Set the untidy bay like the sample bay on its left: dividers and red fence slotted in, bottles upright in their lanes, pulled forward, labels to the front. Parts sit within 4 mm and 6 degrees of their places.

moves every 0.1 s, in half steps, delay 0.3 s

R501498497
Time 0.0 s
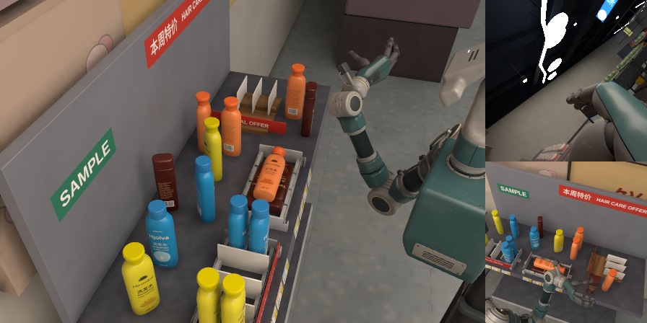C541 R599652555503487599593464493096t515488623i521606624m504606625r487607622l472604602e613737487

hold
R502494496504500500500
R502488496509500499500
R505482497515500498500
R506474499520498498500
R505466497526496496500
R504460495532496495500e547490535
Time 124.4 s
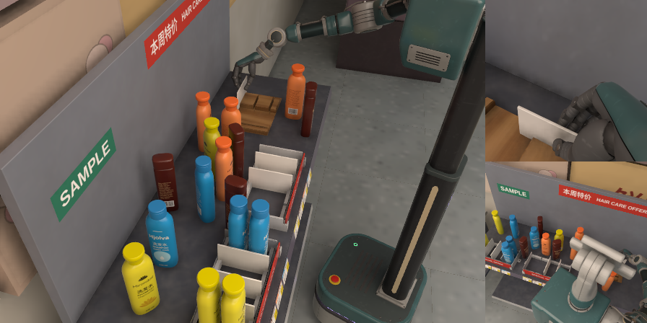C541 R505725620488590459402495518007t515536625i521558625m504557625r488558622l472560610e612659626

Rt500503499i500499499m500499499r500495500l500496500
Rt501510496i499497498m500498498
Rt502517493i499495497m500498497
Rt502519493i499492497m501496498r500497498
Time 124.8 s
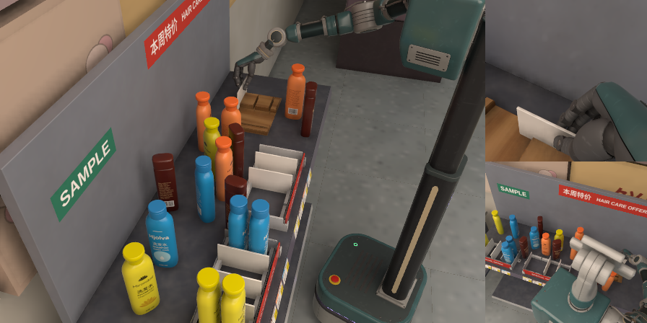C541 R505725620487590459402495518001t515538625i521554626m504553626r488552622l472554610e612659626

Rt502517493m501495498r501496498
R501486495t501516494
R502466496
R502444496e509472527
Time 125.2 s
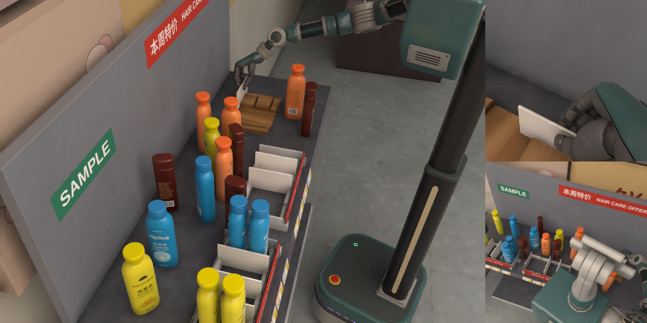C541 R505725620488590459402495518000t515541624i521555625m504554625r487552622l472552610e612659626

R506428494
R518416487
R533408478
R542406470
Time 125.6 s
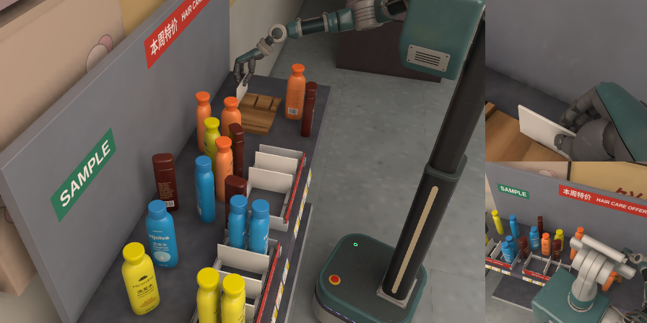C541 R505718620488590459402495518000t516540624i521556625m504553625r488550622l472552610e614654631

R544408469500500500500
R536424471e532466530
R528442476
R517466485
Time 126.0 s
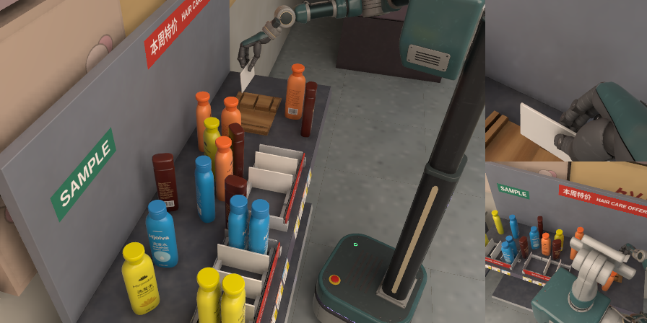C541 R512699615488590459402495518000t516540624i521556625m504553625r488550622l472552610e624647640

R508484493
R502496496500500500500
hold
hold
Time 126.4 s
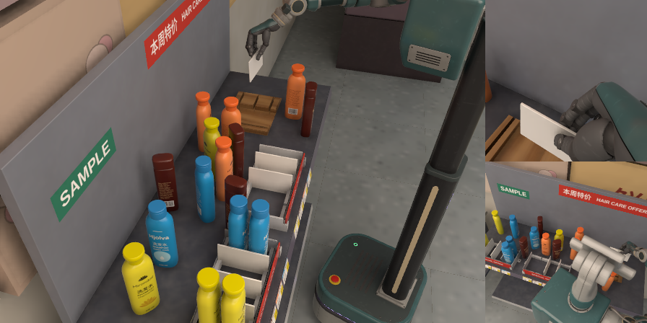C541 R517689612488591459402495518000t516540624i521556625m504553625r488550622l472552610e627643643

B499502500
B496506500
B491512500
B486519500
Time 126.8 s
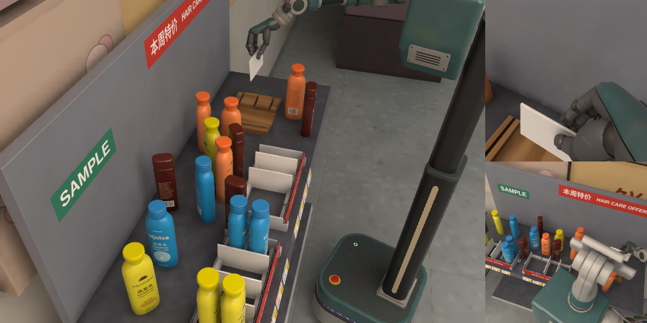C541 R517689612488590459402495518000t516540624i521556625m504553625r488550622l472552610e627643643

Rt500516494i500490496r500499499 B481526499
B477532499
B474536499
B471541499
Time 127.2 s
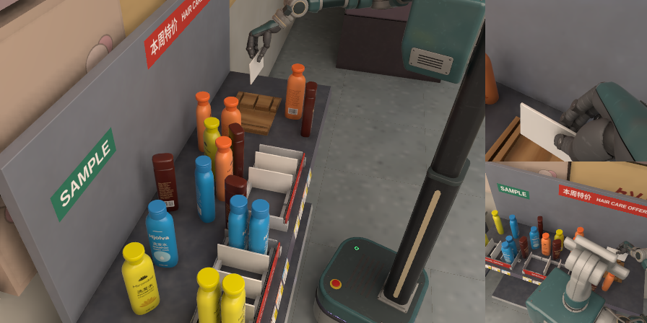C541 R518689603488590459402495518000t516540624i521556625m504553625r488550622l472552610e628643634

B467545499
R501500497 B464550499
B462553499
B460556499
